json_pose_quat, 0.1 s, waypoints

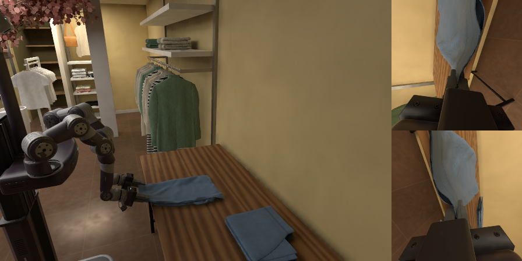R 472 -80 37, 91 0 -40, 40 -2 91, 9. L 471 73 36, 91 -5 -41, -41 1 -91, 7. Base. Camera 370 -1205 877, 32 88 -36, 94 -34 -1
{"right": {"position": [0.472, -0.080, 0.037], "rotation": [0.383, 0.599, 0.586, 0.388], "gripper": 0.009}, "left": {"position": [0.471, 0.073, 0.036], "rotation": [0.374, -0.580, 0.605, -0.396], "gripper": 0.007}, "base": [0.000, 0.000, 0.000]}

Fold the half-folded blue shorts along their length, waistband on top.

{"right": {"position": [0.474, -0.080, 0.055], "rotation": [0.329, 0.625, 0.616, 0.348], "gripper": 0.007}, "left": {"position": [0.472, 0.073, 0.053], "rotation": [0.325, -0.606, 0.636, -0.351], "gripper": 0.006}, "base": [0.000, 0.001, -0.001]}
